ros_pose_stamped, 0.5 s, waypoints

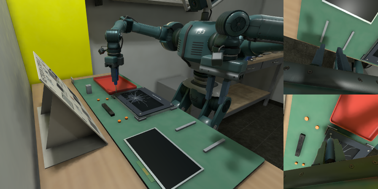R 515 -111 115, 0 0 -100, -78 -63 0, 17. L 398 379 181, 0 0 -100, 15 -99 0, 30. Base. Camera 834 639 392, -49 -77 -41, -84 53 2
right_pose: {position: {x: 0.5152, y: -0.1109, z: 0.1153}, orientation: {x: -0.902, y: 0.432, z: 0.000, w: 0.001}}
right_gripper: {position: 0.0173}
left_pose: {position: {x: 0.3979, y: 0.3786, z: 0.1809}, orientation: {x: -0.997, y: -0.073, z: 0.001, w: 0.000}}
left_gripper: {position: 0.0299}
base: {forward: 0.0000, left: 0.0000, turn_left: 0.000}

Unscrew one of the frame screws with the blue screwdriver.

right_pose: {position: {x: 0.5149, y: -0.1106, z: 0.1158}, orientation: {x: -0.565, y: 0.825, z: 0.001, w: 0.001}}
right_gripper: {position: 0.0000}
left_pose: {position: {x: 0.3977, y: 0.3784, z: 0.1807}, orientation: {x: -0.997, y: -0.073, z: 0.001, w: 0.000}}
base: {forward: -0.0001, left: 0.0000, turn_left: 0.000}
